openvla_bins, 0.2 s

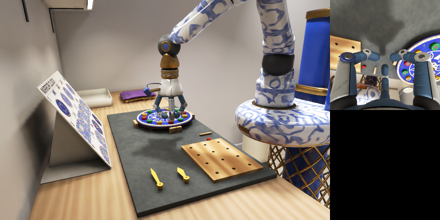R 21 33 778, 3 95 30, -5 -30 95, 26, tips 0 -21 133, 18 11 132, -18 10 133. Base. Camera 1176, -4 -95 -29

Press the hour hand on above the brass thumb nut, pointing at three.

133 138 94 128 120 124 47 128 128 128 128 128 128 128 128 128 128 128 128
